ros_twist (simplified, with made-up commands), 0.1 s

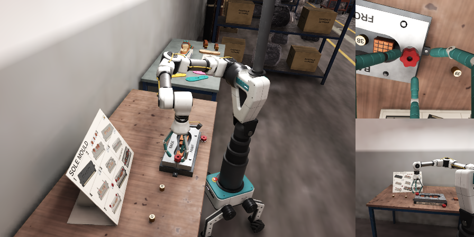R 499 173 105, 0 0 -100, 77 64 1, 58, tips 0 -33 199, 31 18 199, -32 18 200. Base. Camera 876 994 900, -34 -77 -55, -93 36 7

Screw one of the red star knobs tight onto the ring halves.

twist: {linear: {x: 0.000, y: 0.000, z: 0.000}, angular: {x: 0.00, y: 0.00, z: 0.00}}
gripper: {position: 0.060}
thumb: {thumb_x: 0.000, thumb_y: 0.000, thumb_z: 0.000}
index: {index_x: 0.000, index_y: 0.000, index_z: 0.000}
middle: {middle_x: 0.000, middle_y: 0.000, middle_z: 0.000}
cmd_vel: {linear: {x: 0.000, y: 0.000}, angular: {z: 0.00}}
